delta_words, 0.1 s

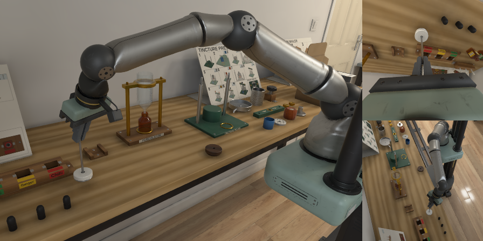R -242 348 631, -35 91 21, -52 0 -85, 5. Camera 1353, 2 42 91, 100 -6 0

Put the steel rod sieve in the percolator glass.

R right 16 up 40 away 31 tipaway 0 close 5
